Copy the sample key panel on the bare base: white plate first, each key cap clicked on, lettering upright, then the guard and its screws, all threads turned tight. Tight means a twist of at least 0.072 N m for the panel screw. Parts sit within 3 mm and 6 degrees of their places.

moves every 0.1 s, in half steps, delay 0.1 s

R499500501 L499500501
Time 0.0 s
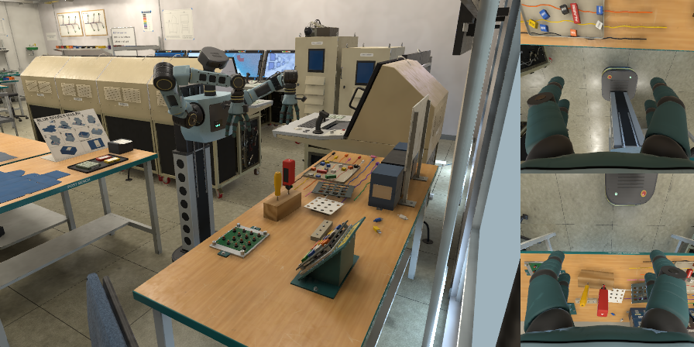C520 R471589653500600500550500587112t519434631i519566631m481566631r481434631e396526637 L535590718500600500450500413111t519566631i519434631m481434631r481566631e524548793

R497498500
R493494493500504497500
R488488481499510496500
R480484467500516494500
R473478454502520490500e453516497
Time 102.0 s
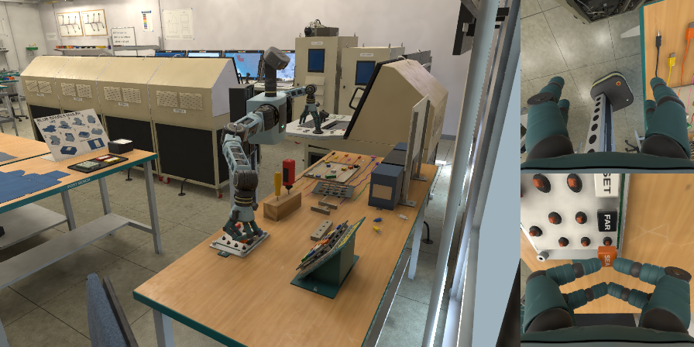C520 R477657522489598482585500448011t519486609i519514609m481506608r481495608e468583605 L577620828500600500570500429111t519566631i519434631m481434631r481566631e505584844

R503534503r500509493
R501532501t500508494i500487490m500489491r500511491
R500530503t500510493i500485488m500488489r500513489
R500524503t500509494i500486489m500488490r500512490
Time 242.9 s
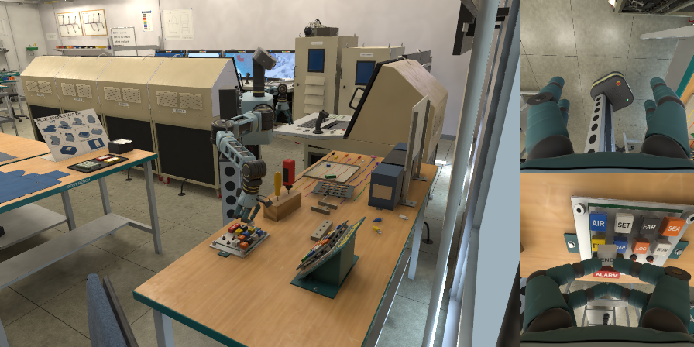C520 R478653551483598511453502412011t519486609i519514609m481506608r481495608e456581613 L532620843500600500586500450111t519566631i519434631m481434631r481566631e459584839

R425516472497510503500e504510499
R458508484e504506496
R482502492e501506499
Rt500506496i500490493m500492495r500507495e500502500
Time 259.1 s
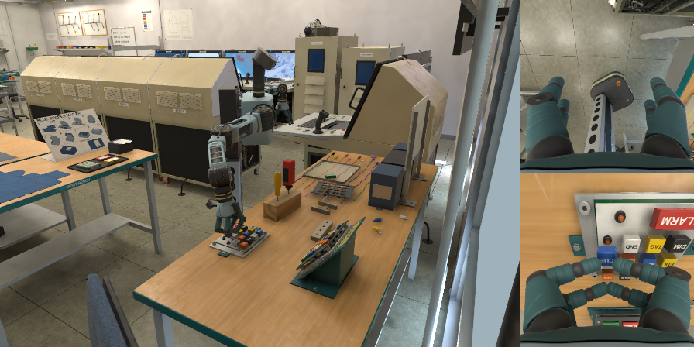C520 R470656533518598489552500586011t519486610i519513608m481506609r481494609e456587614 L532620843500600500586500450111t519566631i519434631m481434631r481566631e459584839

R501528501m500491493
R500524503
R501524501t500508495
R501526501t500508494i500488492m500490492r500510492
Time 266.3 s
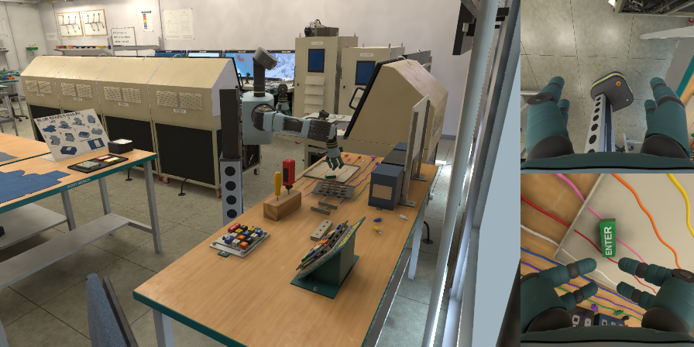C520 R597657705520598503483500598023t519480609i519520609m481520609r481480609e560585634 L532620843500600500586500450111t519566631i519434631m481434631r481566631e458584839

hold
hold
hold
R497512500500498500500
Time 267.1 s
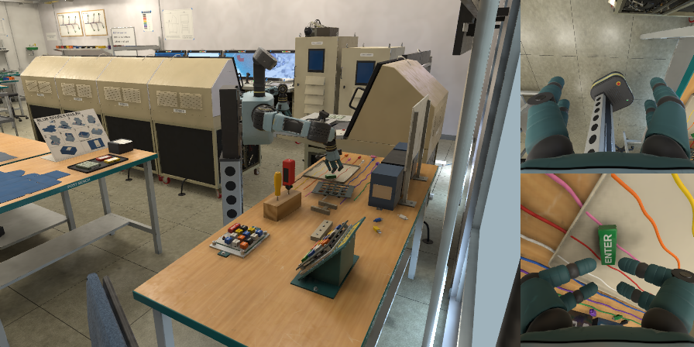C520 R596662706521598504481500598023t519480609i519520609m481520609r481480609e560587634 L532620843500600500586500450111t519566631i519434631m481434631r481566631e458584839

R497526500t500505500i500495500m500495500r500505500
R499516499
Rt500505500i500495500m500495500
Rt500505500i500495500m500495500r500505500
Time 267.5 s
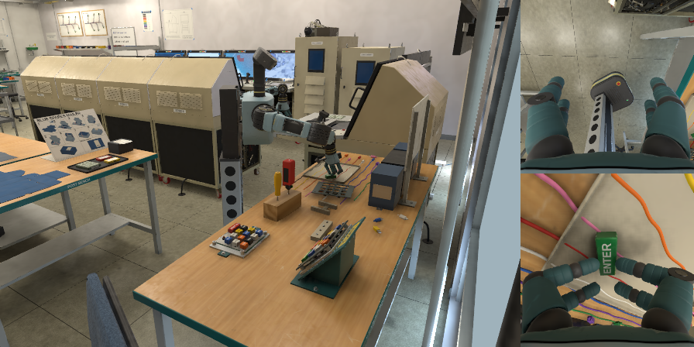C520 R595666706520598504480500598015t519485609i519516609m481516609r481483609e560589635 L533620843500600500586500450111t519566631i519434631m481434631r481566631e458584839

Rt500499500i500501500m500495500
Ri500500499m500495500r500505500
Ri500501500m500495500r500505500
Rm500495500
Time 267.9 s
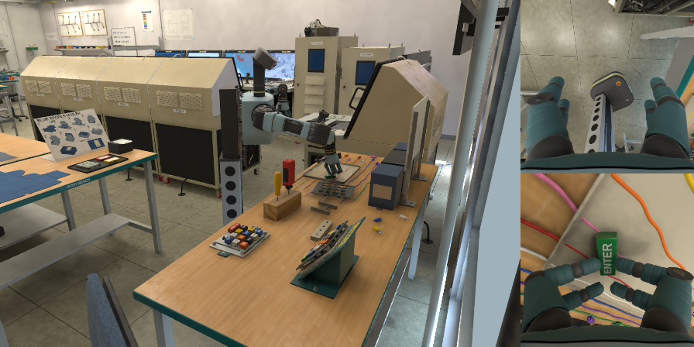C520 R595666706520598504480500598014t519485609i519515609m481511609r481488609e560590635 L532620843500600500586500450111t519566631i519434631m481434631r481566631e458584839

Rm500495500r500505500
Rm500496500r500505500
hold
Rt500502499i500496498m500497497r500502498
R497496497r500502497
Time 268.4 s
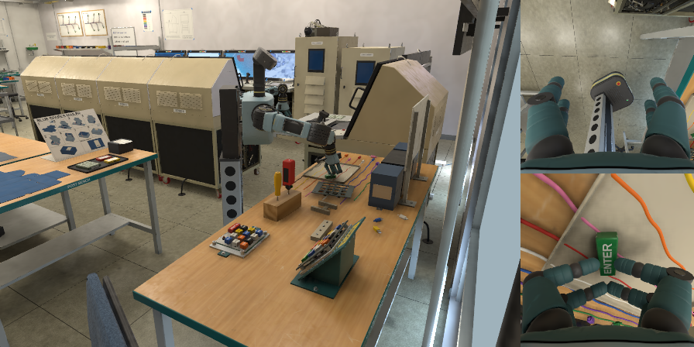C520 R595666706520598504480500598015t519484609i519515609m481506610r481493609e560590635 L532620843500600500586500450111t519566631i519434631m481434631r481566631e458584839

R499482496t500503499i500496498m500496497r500503497
R498466491m500496497
R495456472500498500500t500503499i500496499m500495497e488474473
R489458447500494500500i500496498r500504497e475468452
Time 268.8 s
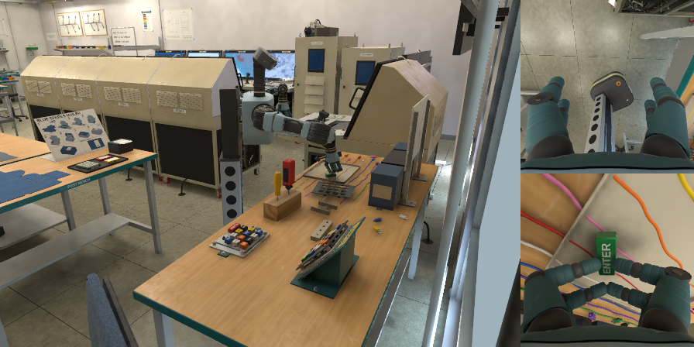C520 R595662705521598504480500598012t519486608i519513608m481505609r481493608e559588634 L533620843500600500586500450111t519566631i519434631m481434631r481566631e458584839

R484462409500492500500t500504498i500494497m500494496r500505496
R478466379500488500500i500493496r500506496
R473466362500486500500t500505497i500493495m500493495
R470468356499486501500i500492495r500507495
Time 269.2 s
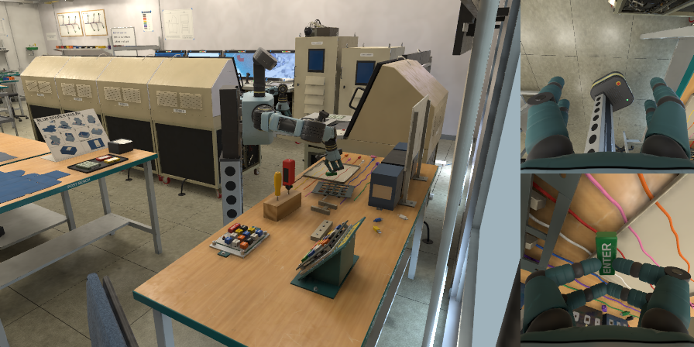C520 R593655688521598506474500597011t519486609i519513609m481505608r481493608e551583621 L533620843500600500586500450111t519566631i519434631m481434631r481566631e458584839

R470468356499486501500t500506496i500491494m500492494r500508494
R470472356499486501500
R467472356499486501500i500490493m500491493r500509494
R463474357499486501500t500507496
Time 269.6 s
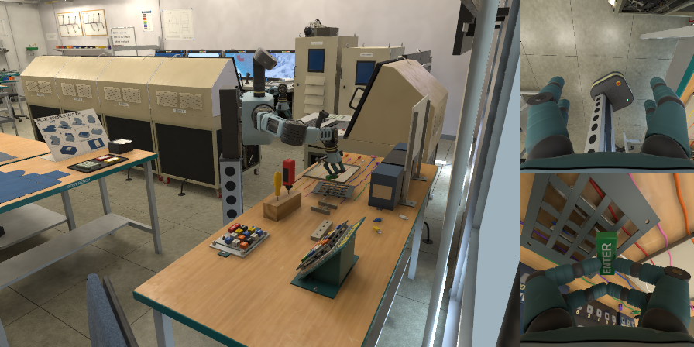C520 R587650663520598508466500594011t519486609i519513609m481504608r481494608e529581604 L532620843500600500586500450111t519566631i519434631m481434631r481566631e458584839

R457476357499484501500t500507495i500489492m500490492r500510493
R456478358499484501500
R450482358499484501500
R446484359499484501500e389506504
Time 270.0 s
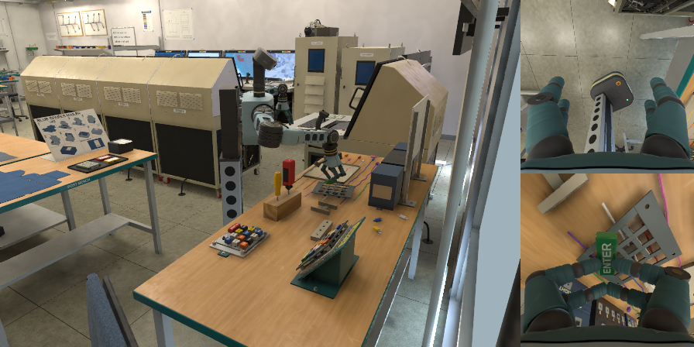C520 R580645637519598510457500590011t519486609i519513609m481504608r481494608e505580598 L532620843500600500586500450111t519566631i519434631m481434631r481566631e459584839

R439488363499484501500e395510510
R433490366500484500500e406512516
R424492371500484500500e410508521
R417496375499484501500e423506522
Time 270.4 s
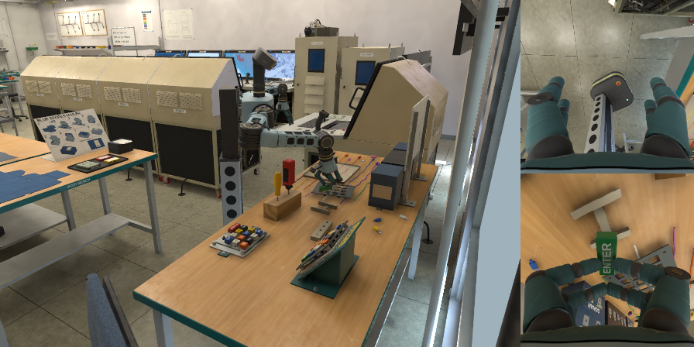C520 R570643612518598512448500585011t519486609i519513609m481504608r481494608e486581599 L532620843500600500586500450111t519566631i519434631m481434631r481566631e459584839

R408498380499484501500e428508526
R403502386499482501500e432504527
R392504392499482501500e435502530
R386508401499482501500e439504532
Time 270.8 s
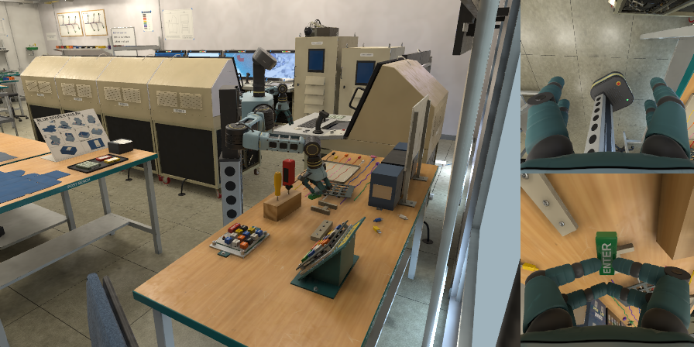C520 R553643591517598514439500579011t519486609i519513609m481504608r481494608e472583603 L532620843500600500586500450111t519566631i519434631m481434631r481566631e459584839

R380508409499484501500e445504532
R376512416499484501500e452506531
R371514423499484501500e455502531
R368516428499484501500e461500528
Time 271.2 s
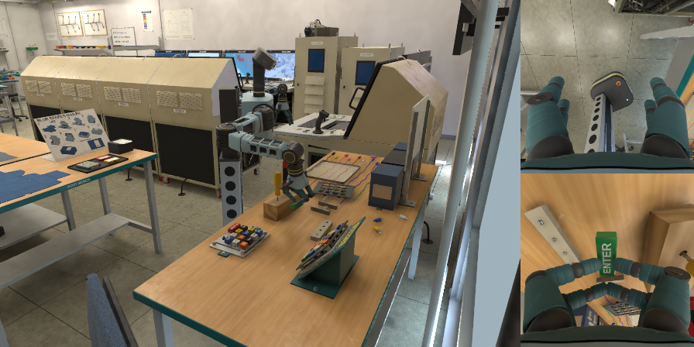C520 R532644575516597515431500572011t519486609i519513609m481504608r481494608e462584609 L532620843500600500586500450111t519566631i519434631m481434631r481566631e459584839

R365518434497484503500e464502528 Le503500500
R364518441497484503500e471502524
R362522445499486501500e475502523
R360522449499486501500e481502518
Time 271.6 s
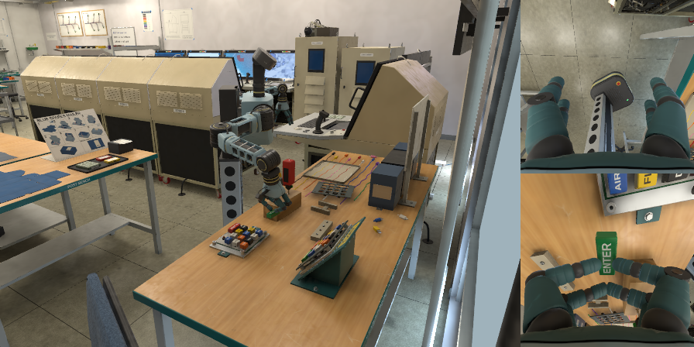C520 R508648563514598516424500565011t519486609i519513609m481504608r481494608e455584614 L532620843500600500586500450111t519566631i519434631m481434631r481566631e459584839

R360524452499486501500e488506511
R360524455499486501500e496504504
R362524456499486501500e506508495
R368522461497486503500e512510489
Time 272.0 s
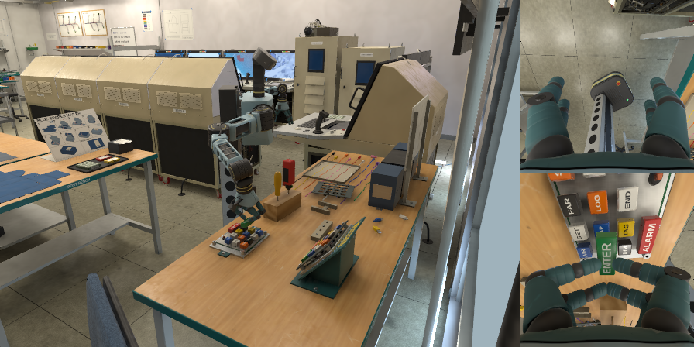C520 R483652554514597518419501558011t519486609i519513609m481504608r481494608e453585616 L532620843500600500586500450111t519566631i519434631m481434631r481566631e459584839

R394518470498488504500
R423512479498492504500
R457506488
hold
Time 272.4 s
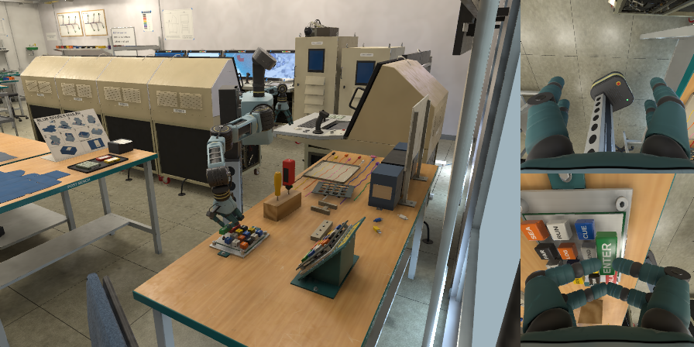C520 R464655549512598519415501553011t519486609i519513609m481504608r481494608e455587614 L532620843500600500586500450111t519566631i519434631m481434631r481566631e458584839

hold
hold
hold
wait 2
R503500500
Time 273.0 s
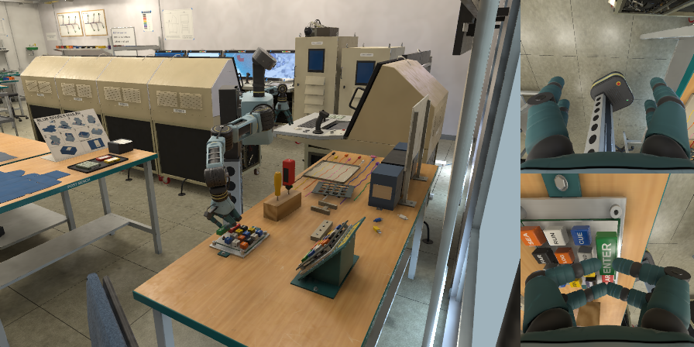C520 R463656548511598518415500552011t519486609i519513609m481504608r481494608e456587614 L532620843500600500586500450111t519566631i519434631m481434631r481566631e458584839

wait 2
R501498501
hold
R501498501
R501502501t500508494i500486489m500488490r500512490
R503512503t500513490i500481482m500483483r500517484
R501526504i500480481m500482482r500518483
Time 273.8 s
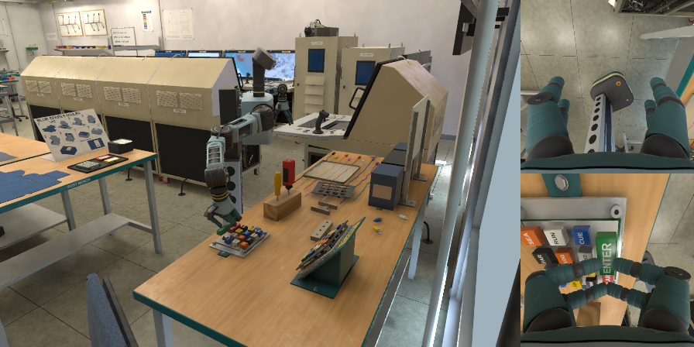C520 R463656549511598518415500552011t519486609i519513609m481504608r481494608e456587614 L532620843500600500586500450111t519566631i519434631m481434631r481566631e458584839

R501532504t500514489
R500534503
R501532501
R501528501
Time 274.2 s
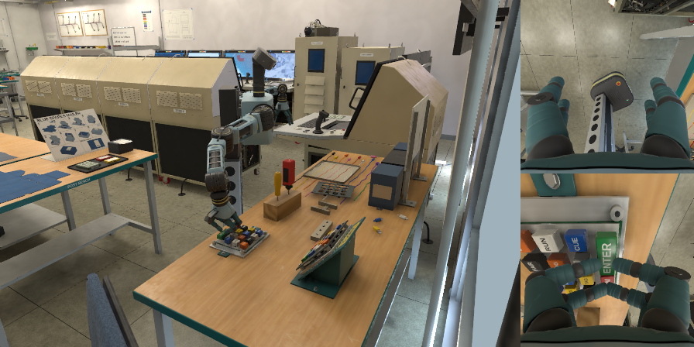C520 R463661549511598518415500552011t519486609i519513609m481504608r481495608e457589613 L532620843500600500586500450111t519566631i519434631m481434631r481566631e458584839

R501524501
R501520499
R501504499i500480484
R500490500
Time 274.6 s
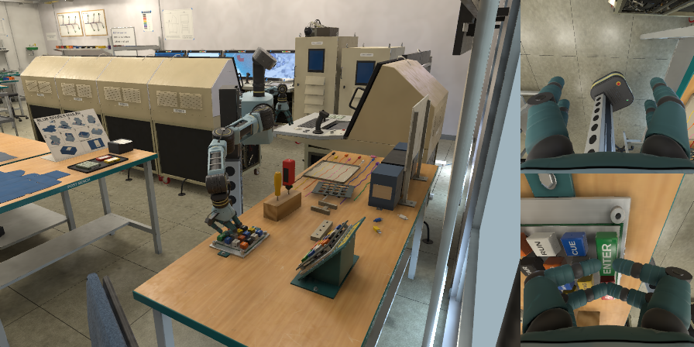C520 R463662549511598516415501552011t519486607i519514607m481504608r481495608e457590613 L532621843500600500586500450111t519566631i519434631m481434631r481566631e458584839

R501488501
hold
Rt500514488i500480481
hold
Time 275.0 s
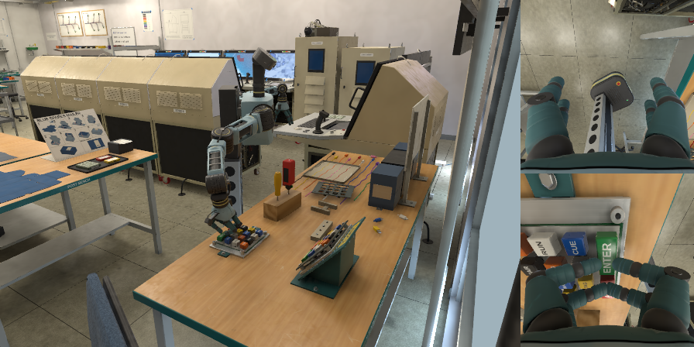C520 R463662549511598518415500552011t519486609i519513609m481504608r481495608e456589614 L532620842500600501586500450111t519566631i519434631m481434631r481566631e459584839

hold
Rt500508494i500488491m500490491r500510492
Rt500500501i500499500m500501500r500501500
R501492501t500498500i500502500m500502500r500498500
R501492501t500495500i500505500m500504500r500496500
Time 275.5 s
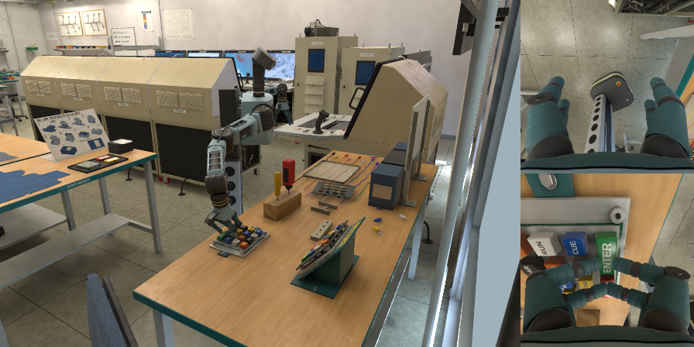C520 R463662549511598518415500552011t519486609i519514609m481505609r481494608e457589613 L532620842500600501586500450111t519566631i519434631m481434631r481566631e459584839

Rt500494500i500507500m500511500r500489500
Rt500497500i500504500m500511500r500490500
hold
Rr500496500
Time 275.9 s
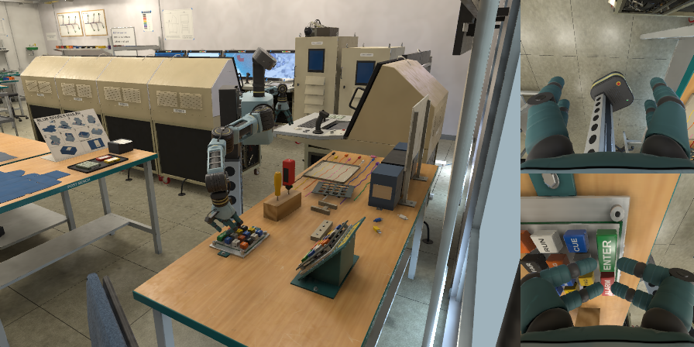C520 R463661549511598518415500552022t519481609i519519609m481516609r481484609e457589613 L532620843500600500586500450111t519566631i519434631m481434631r481566631e458584839

Rm500502500
R501498501
R501496501
R501490501
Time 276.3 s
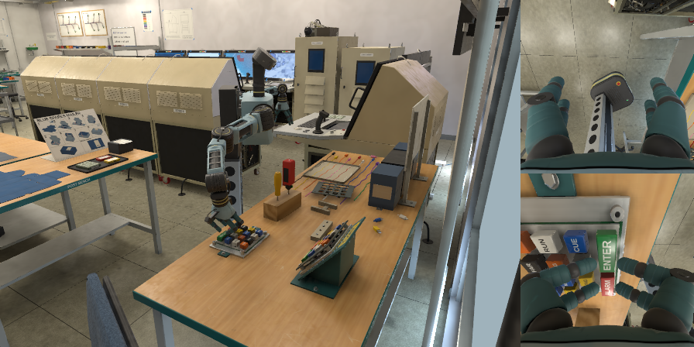C520 R463661549511598518415500552022t519481609i519519609m481518609r481482609e457589613 L532620843500600500586500450111t519566631i519434631m481434631r481566631e458584839

R501480501t500499500i500501500m500502500r500498500
R501468501
R500468500
hold
